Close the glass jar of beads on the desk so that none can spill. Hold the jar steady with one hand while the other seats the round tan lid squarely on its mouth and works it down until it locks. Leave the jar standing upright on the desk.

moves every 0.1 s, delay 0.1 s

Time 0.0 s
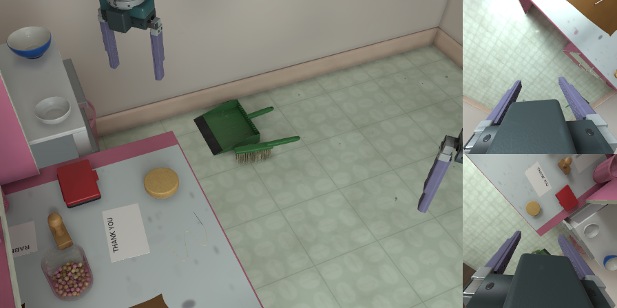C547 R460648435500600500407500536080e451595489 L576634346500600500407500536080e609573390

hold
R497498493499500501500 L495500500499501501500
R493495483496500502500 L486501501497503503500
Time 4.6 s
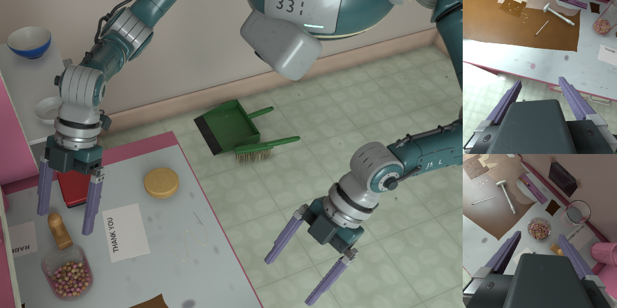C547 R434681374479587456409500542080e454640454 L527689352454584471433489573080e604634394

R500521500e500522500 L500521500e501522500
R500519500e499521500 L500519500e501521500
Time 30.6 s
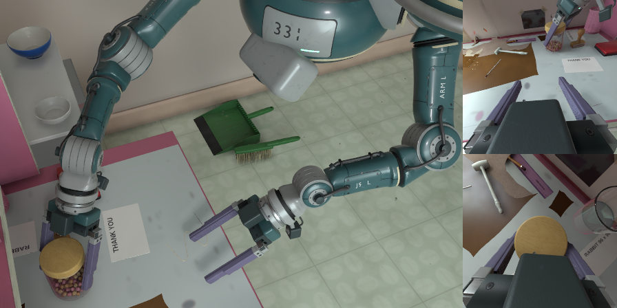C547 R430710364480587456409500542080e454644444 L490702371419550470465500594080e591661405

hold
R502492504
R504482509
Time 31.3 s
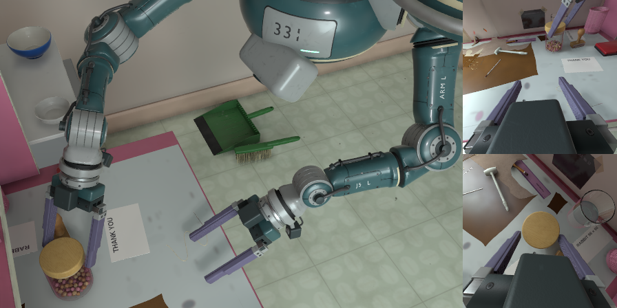C547 R433697371479587455409500542080e447642452 L490702371419550470465500594080e591662405

R510468521
R510473523
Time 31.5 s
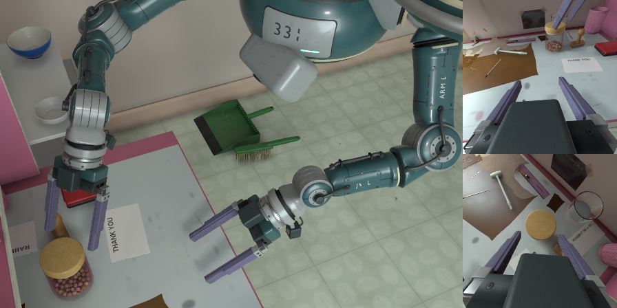C547 R435690374479587455409500542080e443639456 L490702371419550470465500594080e591662405

R508481519
R506488514
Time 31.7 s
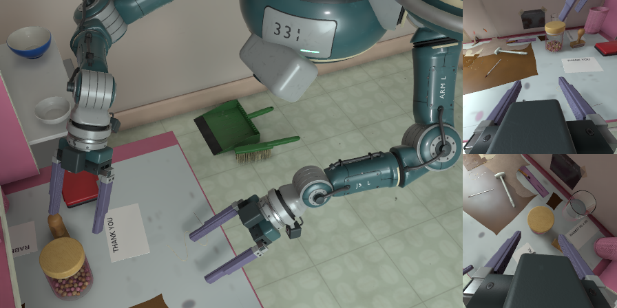C547 R437685379479587455409500542080e441637460 L490702371419550470465500594080e591662405

R503494507
hold
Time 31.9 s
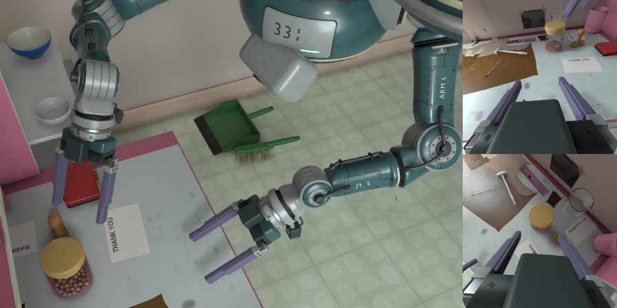C547 R438683382479587455409500542080e440636462 L490702371419550470465500594080e591662405

hold
hold
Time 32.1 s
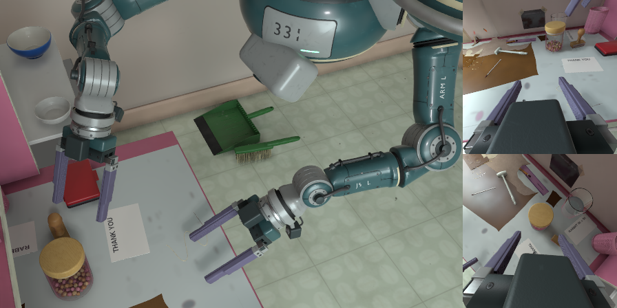C547 R438683382479587455409500542080e439636463 L490702371419550470465500594080e591662405

hold
hold
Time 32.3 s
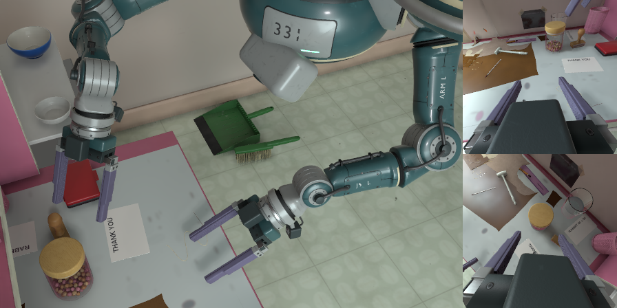C547 R438683382479587456409500542080e439636463 L490702371419550470465500594080e591662405

hold
hold
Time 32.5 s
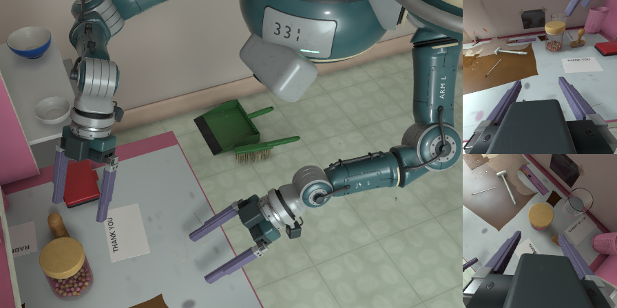C547 R438683382479587456409500542080e439636463 L490702371419550470465500594080e591662405

hold
hold
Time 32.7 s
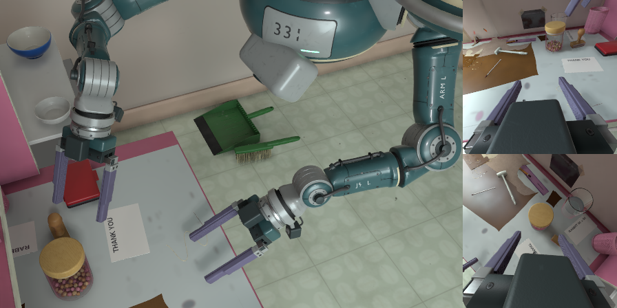C547 R438683382479587456409500542080e439636463 L490702371419550470465500594080e591662405

done
